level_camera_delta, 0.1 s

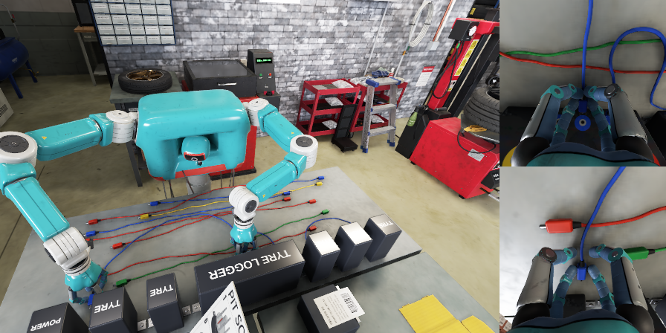R -419 758 364, 1 100 -3, 87 -2 -49, 28, tips 0 -21 123, 22 0 123, 0 21 124, -22 0 123. L 20 733 500, 4 99 -13, 40 10 91, 12, tips 0 11 120, 8 0 119, 0 -14 122, -16 0 122. Base. Camera 1591, 3 60 80, 100 -6 0

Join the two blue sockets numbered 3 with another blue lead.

R501499500501506499485t500506498i491500497m500490496r509500497 L500500500500500500488t500491495i489500493m500520489r519500489 B500500500
